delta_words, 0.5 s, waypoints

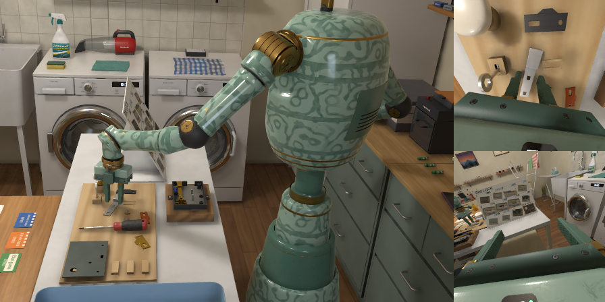R 247 714 2023, -98 14 10, 10 1 99, 110. L -310 875 1498, 0 100 0, 98 0 -19, 33. Base. Camera 910, 3 41 91, 100 -6 0

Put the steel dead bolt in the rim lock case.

R down 1 L down 14 tipaway 0 B500500500
